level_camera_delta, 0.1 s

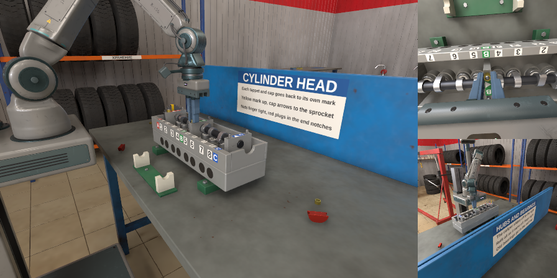R -49 192 720, 0 100 0, -59 0 81, 12. Base. Camera 1156, 0 34 94, 100 1 0

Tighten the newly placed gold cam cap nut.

R500501500500502500488 B500500500
